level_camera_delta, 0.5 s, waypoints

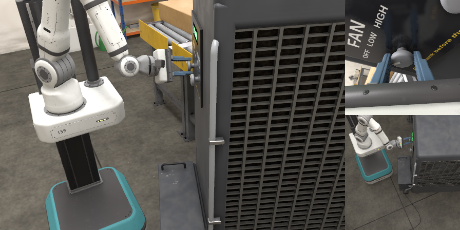R 30 457 1038, 90 21 39, 4 83 -55, 38. Camera 1487, -3 54 84, 100 5 0

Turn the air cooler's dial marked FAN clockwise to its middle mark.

R499501499580499504463
